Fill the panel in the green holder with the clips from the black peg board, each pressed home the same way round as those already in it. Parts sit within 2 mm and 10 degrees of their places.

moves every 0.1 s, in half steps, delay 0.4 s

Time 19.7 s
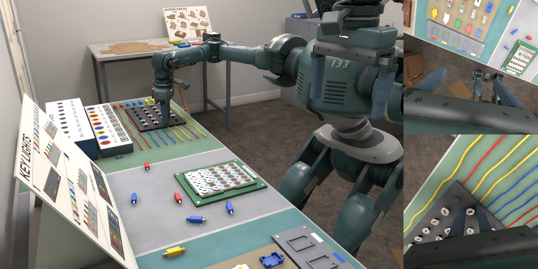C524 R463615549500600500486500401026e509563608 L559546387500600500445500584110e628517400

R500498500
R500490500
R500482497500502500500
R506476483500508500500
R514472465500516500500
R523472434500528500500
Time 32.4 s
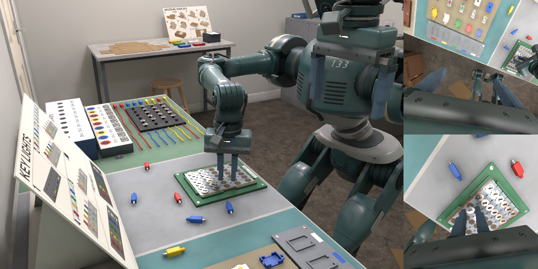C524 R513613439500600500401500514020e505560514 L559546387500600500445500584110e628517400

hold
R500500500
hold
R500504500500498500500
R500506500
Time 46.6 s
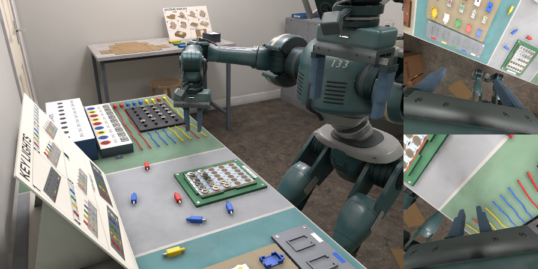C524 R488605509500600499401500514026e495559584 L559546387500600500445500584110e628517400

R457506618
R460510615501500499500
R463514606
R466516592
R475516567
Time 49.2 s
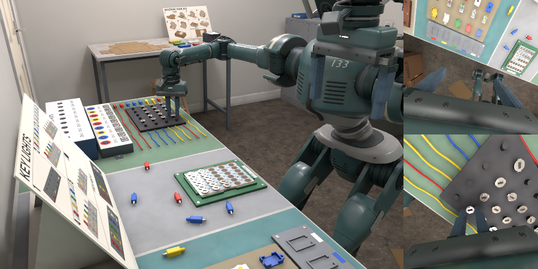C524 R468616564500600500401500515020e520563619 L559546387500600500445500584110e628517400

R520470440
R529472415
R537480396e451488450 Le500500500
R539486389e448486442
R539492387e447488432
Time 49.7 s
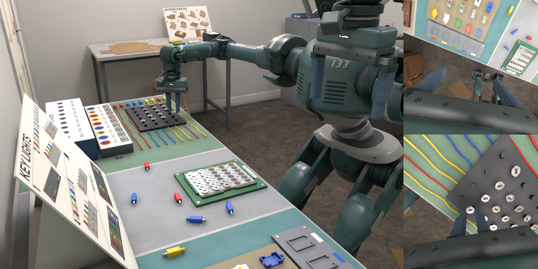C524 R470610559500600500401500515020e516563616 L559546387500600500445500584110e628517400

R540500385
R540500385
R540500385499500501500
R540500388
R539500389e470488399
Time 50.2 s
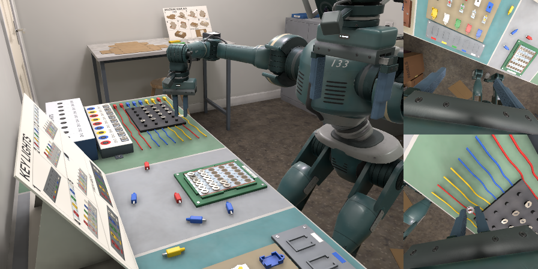C524 R481605529500600500401500515020e501560598 L559546387500600500445500584110e628517400

R539500387
R540500385
R540502388
R540504388
R540506388
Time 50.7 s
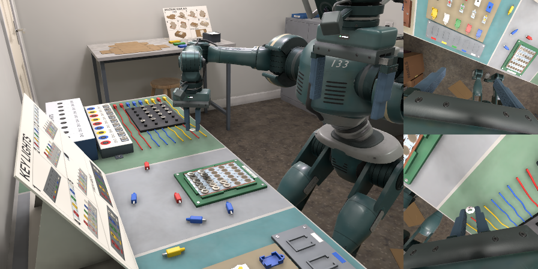C524 R492605498500600501401500515020e492558569 L559546387500600500445500584110e628518400

R539512389
R536516398
R532520412
R523522437
R511520465
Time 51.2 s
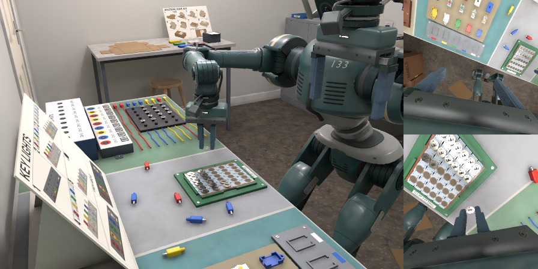C524 R503607466500600501401500515020e494558537 L559546387500600500445500584110e628518400

R503518483
R500516494
R500512500
R499510501
hold
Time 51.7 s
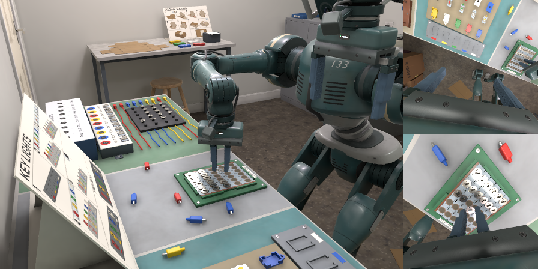C524 R510612448500600500401500515020e500560522 L559546387500600500445500584110e628518400

hold
hold
R500502500
R500506500
R500508500
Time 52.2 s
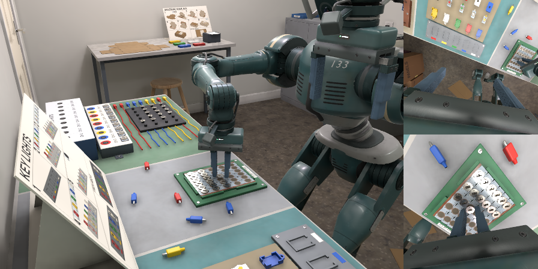C524 R510615448500600500401500515020e500561522 L559546387500600500445500584110e628518400

R500508500
hold
R500502500500498500510
R500502500500498500504
R500500500
R500494500
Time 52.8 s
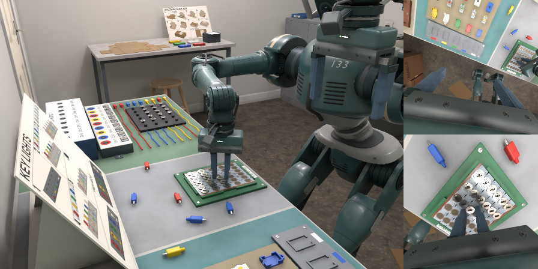C524 R510616448500600500401500515020e500562522 L559546387500600500445500584110e628518400

R500488500
R500488500
hold
hold
R500500500500500500487
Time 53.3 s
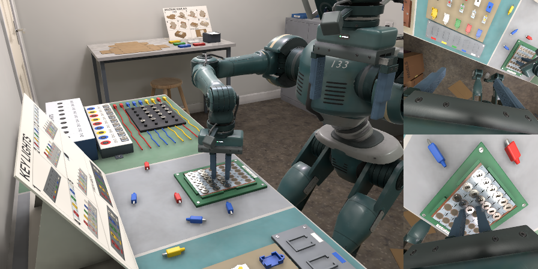C524 R510616448500600500401500514024e500562522 L559546387500600500445500584110e628518400

hold
hold
hold
R500502500
R500508500
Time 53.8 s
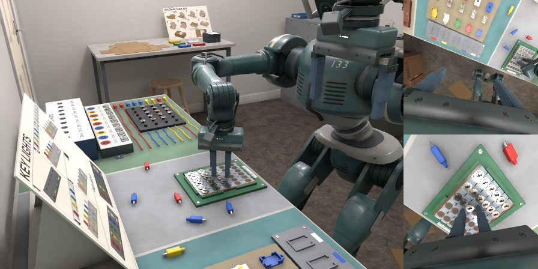C524 R510614448500600500401500514019e500561522 L559546387500600500445500584110e628518400

R500514500
R500520500
R500528500
hold
R500528500
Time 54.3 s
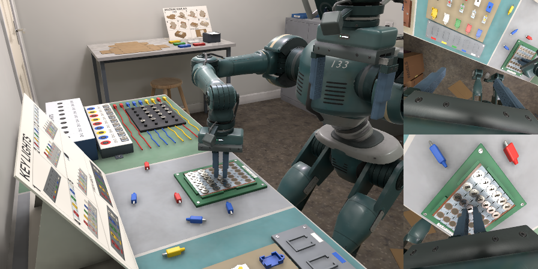C524 R510615448500600500401500514011e500562522 L559546387500600500445500584110e628518400

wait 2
R500506500
R498484504501500499515
R494470514
R486464532
R473470559
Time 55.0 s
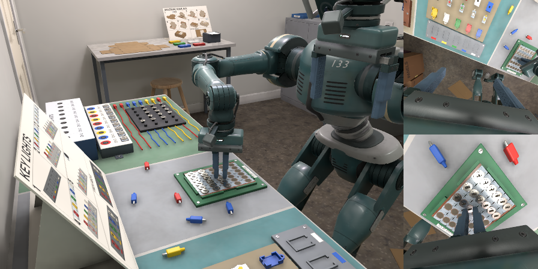C524 R510615448500600499401500514011e499562522 L560546387500600500445500584110e628518400

R462474582
R456478599
R452486606
R450494610
R452498609e494498607
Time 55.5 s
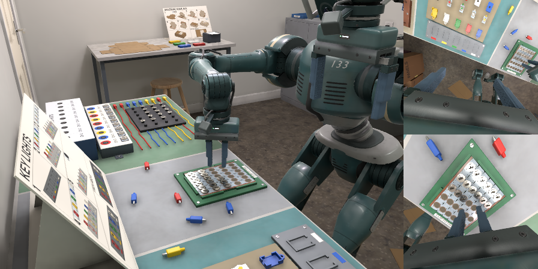C524 R505608458500600499401500514026e494558535 L559546387500600500445500584110e628518400

R452500609e503496605
R452500609
R450502610503500500500
R450500610
R453500608
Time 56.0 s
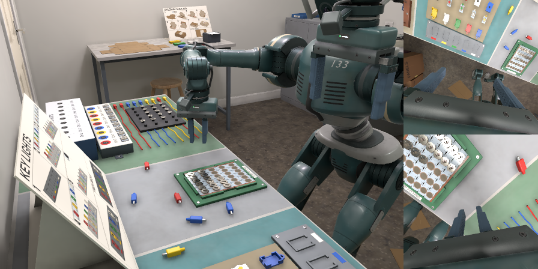C524 R492605487500600499401500514026e491558566 L559546387500600500445500584110e628517400

R452500609
R450502607
R450502610
R450506610
R453510608
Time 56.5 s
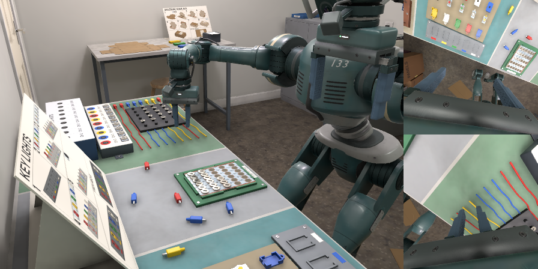C524 R478605518500600500401500514026e499560592 L559546387500600500445500584110e628517400

R456514599
R461516587501500499500
R473516561
R485516536
R492514515
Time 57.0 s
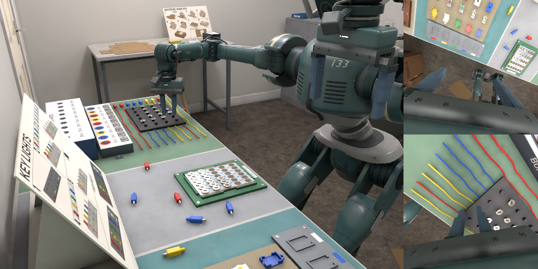C524 R464607548500600500401500514026e510562609 L559546387500600500445500584110e628517400

R497512503
hold
R501502499
hold
hold
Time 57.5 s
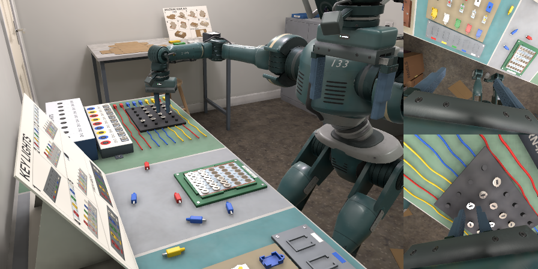C524 R459611560500600500401500514026e512563612 L559546387500600500445500584110e628517400

R500512500
R500520500500502500500
R500518500
R501512501
R500506500
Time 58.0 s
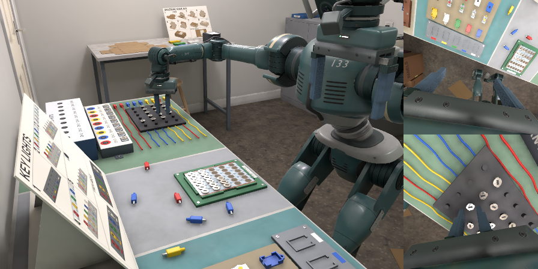C524 R459613560500600500401500514026e512563612 L559546387500600500445500584110e628517400

R500502500500500500474
hold
R500500500
hold
hold
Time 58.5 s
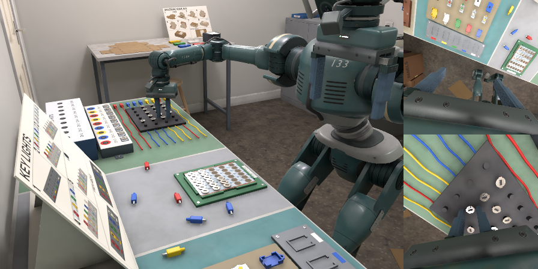C524 R459616560500600500401500515025e512563612 L559546387500600500445500584110e628517400

R500492500
R502480496
R506472483
R515470466
R529472437e481488480 Le501500501
R539472411
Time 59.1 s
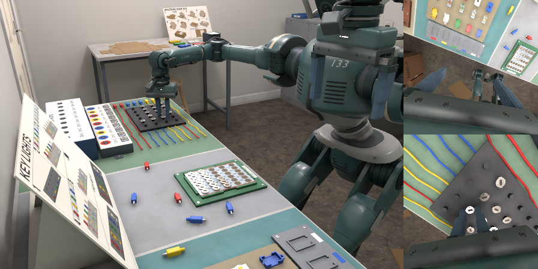C524 R459614560500600500401500515020e512563612 L559546387500600500445500584110e628517400

R547478392
R552486383
R552494383499500501500
R553498381
R553500381e460490414
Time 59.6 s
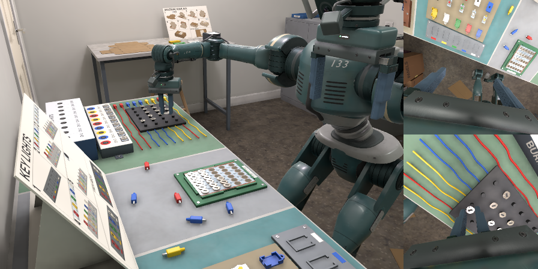C524 R466607544500600500401500515020e506561604 L559546387500600500445500584110e628517400

R553502381e465484404
R552500383
R553500381
R553500381
R553502381
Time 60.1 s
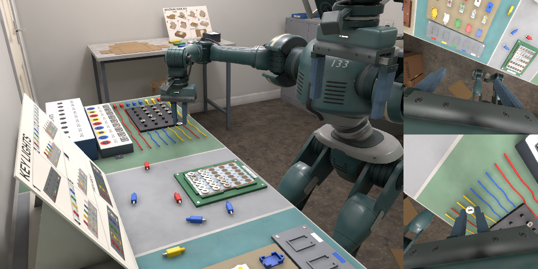C524 R481605511500600501401500515020e494558581 L559546387500600500445500584110e628517400

R552508383
R552512383
R548516394
R542520408
R529522434
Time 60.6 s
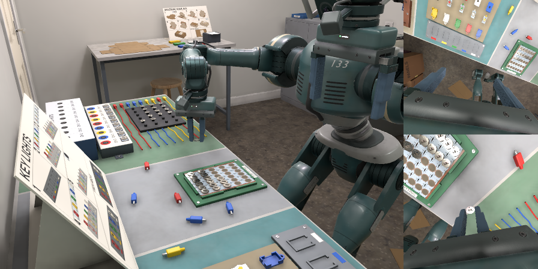C524 R496606478500600501401500515020e491558549 L559546387500600500445500584110e628517400

R517522462
R506518483
R502514496
R500514500
R499512501
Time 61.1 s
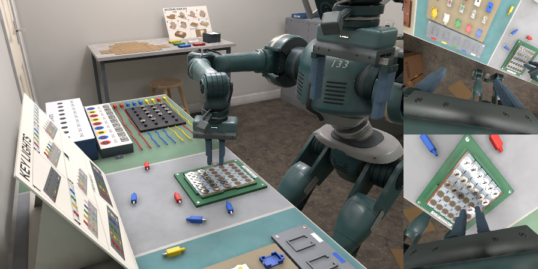C524 R507611453500600501401500515020e497560527 L559546387500600500445500584110e628517400

hold
hold
hold
R500502500
R500506500500498500500
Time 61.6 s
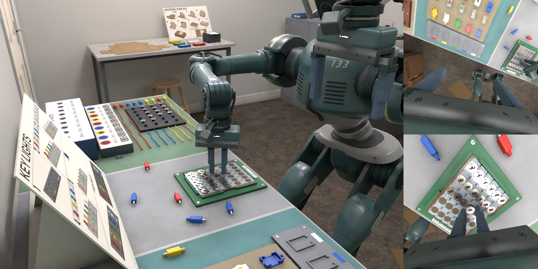C524 R508615452500600500401500515020e498561526 L559546387500600500445500584110e628517400

R500508500
R500506500
R500504500
R500502500500500500510
R500500500500500500504
hold
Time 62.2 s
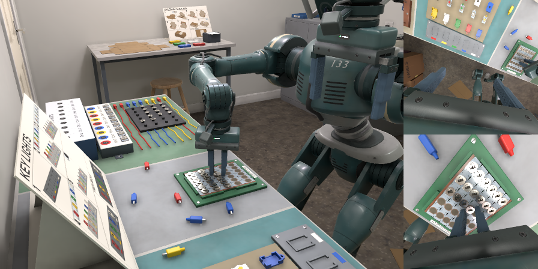C524 R508616452500600500401500514020e498562526 L559546387500600500445500584110e628517400

R500494500
R500488500
R500490500
hold
R500498500
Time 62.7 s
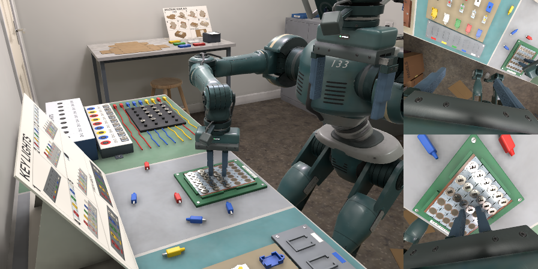C524 R508616452500600500401500514024e498562526 L559546387500600500445500584110e628517400

R500498500500500500487
hold
hold
hold
R500504500
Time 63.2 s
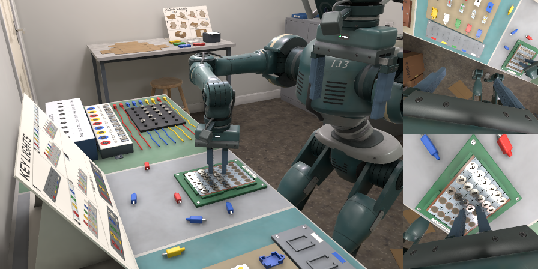C524 R508614452500600500401500514023e498561526 L559546387500600500445500584110e628517400

R500510500
R500518500
R500522500
R500528500500500500500
hold
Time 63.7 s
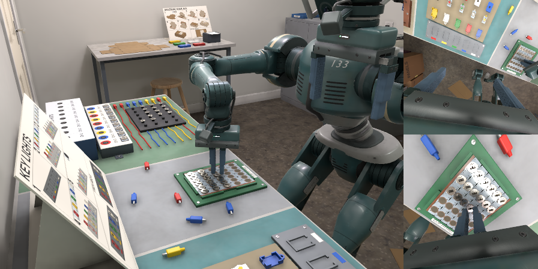C524 R508615452500600500401500514011e498562526 L559546387500600500445500584110e628517400

hold
R500504500
R498484504503500500515
R491470517
R482464533
